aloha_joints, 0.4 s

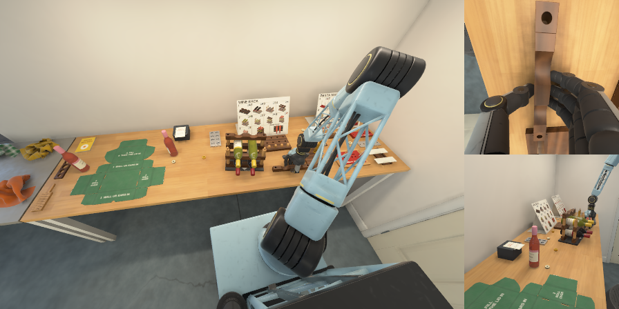R joints 49 46 11 118 -27 15 -6, 505 -354 28, 5 -1 -100, 99 -16 5, 22, tips 0 -23 175, 30 22 178, 0 22 177, -30 22 178. Torso joints 577. Base. Camera 14 185 922, 61 -14 -78, -23 -97 0
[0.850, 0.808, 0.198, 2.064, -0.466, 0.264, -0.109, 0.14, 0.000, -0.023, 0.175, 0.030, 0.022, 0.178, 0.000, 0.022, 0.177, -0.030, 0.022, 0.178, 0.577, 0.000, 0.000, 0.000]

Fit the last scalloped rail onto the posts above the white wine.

[0.912, 0.682, 0.274, 2.090, -0.417, 0.372, -0.145, 0.05, 0.000, 0.003, 0.163, 0.030, 0.007, 0.173, 0.000, 0.008, 0.173, -0.030, 0.008, 0.173, 0.577, 0.000, 0.000, 0.000]
